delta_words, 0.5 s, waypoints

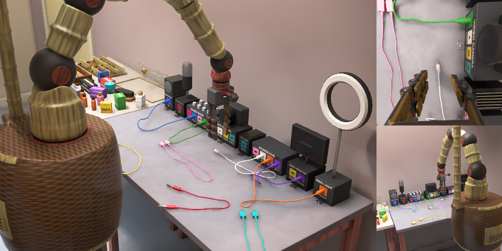R 118 802 1644, 0 100 0, 82 0 58, 50. Base. Camera 1697, 0 43 90, 100 0 0

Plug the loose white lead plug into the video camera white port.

R down 77 near 6 cw 1 close 24 B500500500
